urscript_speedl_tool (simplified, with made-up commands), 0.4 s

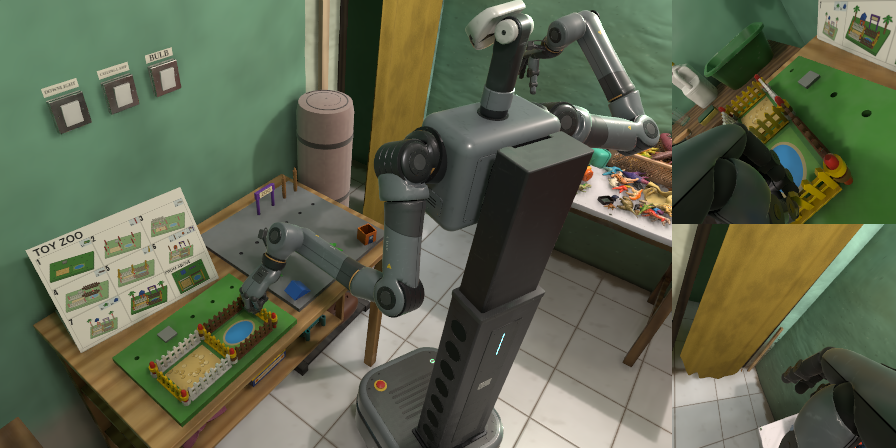R 616 622 1475, 1 100 0, -9 0 100, 96, tips 17 -13 122, 29 106 123, 6 107 125, -18 107 121. L -188 1038 901, 3 100 3, 68 -4 73, 0, tips 16 -39 123, 24 -54 125, 6 -53 124, -13 -42 57. Base. Camera 1107, 2 64 77, 100 -3 0

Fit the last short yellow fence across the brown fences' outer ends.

right: speedl(in_tool([0.000, 0.000, 0.000, 0.00, 0.00, 0.00]), a=5)
right: rq_move(0)
right: set_thumb([0.000, 0.000, 0.000])
right: set_index([0.000, 0.000, 0.000])
right: set_middle([0.000, 0.000, 0.000])
right: set_ring([0.000, 0.000, 0.000])
left: speedl(in_tool([0.000, 0.000, 0.010, 0.00, -0.01, 0.01]), a=5)
left: rq_move(255)
left: set_thumb([-0.001, 0.027, 0.015])
left: set_index([0.001, -0.013, 0.007])
left: set_middle([0.000, -0.014, 0.008])
left: set_ring([-0.001, -0.004, -0.002])
set_base([0.000, 0.000, 0.000])
